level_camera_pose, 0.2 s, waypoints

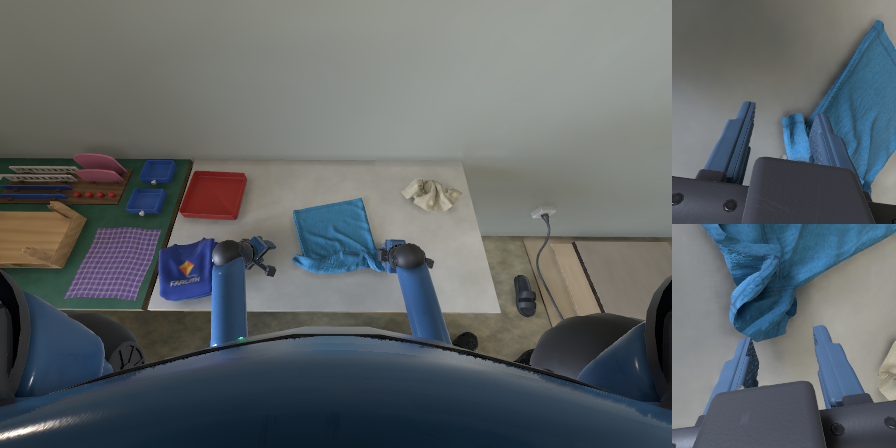R 167 843 332, -6 91 40, 3 -40 92, 50. L -232 844 343, 15 90 40, 69 -39 61, 49. Base. Camera 964, 0 88 47, 100 0 0
R542711333494591540503460592050 L442711336515590540569461561049 B500500500

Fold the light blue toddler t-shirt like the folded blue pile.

R540710334495593537503463593053 L444710336514592537579467552053
